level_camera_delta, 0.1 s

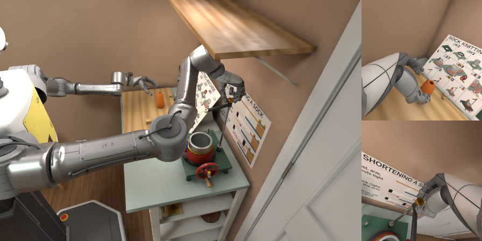R 229 513 732, 13 99 0, 99 -13 1, 19, tips 16 32 134, 26 67 135, 7 68 135, -11 46 60. L -146 763 1164, 78 58 -23, -29 0 -96, 68, tips 12 -9 133, 26 -93 135, 7 -93 135, -11 -43 71. Base. Camera 898, 3 66 75, 100 -4 0

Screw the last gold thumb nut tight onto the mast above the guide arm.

R501502503499545499485t499510497i499493498m500498499r500500500 L500501501500500500499t500500500i500500500m500500500r500500500 B500500500
